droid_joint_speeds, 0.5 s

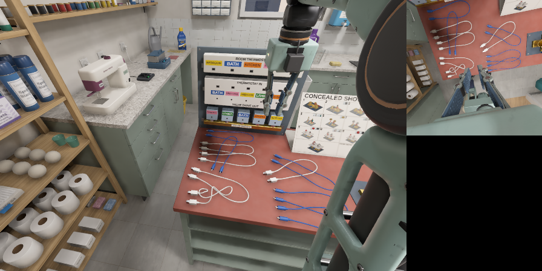R joints -15 9 -15 81 1 88 -4, 479 16 370, 4 -2 -100, 9 -100 2, 23. Torso joints 370. Base. Camera 4 149 636, 76 13 -64, 17 -99 0

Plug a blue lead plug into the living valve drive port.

[0.07, 0.42, 0.08, -0.01, 0.10, -0.57, -0.30, 0.84, 0.000, 0.000, 0.000, 0.000]
